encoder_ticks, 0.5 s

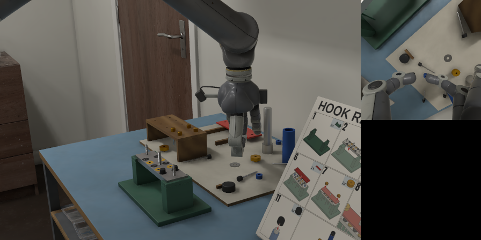R joints 20 53 1 76 -16 60 -80, 683 -227 88, 0 0 -100, 71 70 0, 20, tips 0 -23 158, 30 124 157, 0 21 160, -30 122 159. Torso joints 773. Base. Camera -24 -1138 540, 49 82 -31, 85 -53 -5
2280,2648,2054,2915,1862,2727,1134,20,0,-23,158,30,124,157,0,21,160,-30,122,159,773,0,0,2048

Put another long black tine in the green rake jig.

2339,2682,2141,2910,1794,2705,836,19,0,-23,158,30,124,157,0,21,160,-30,126,156,773,0,0,2048
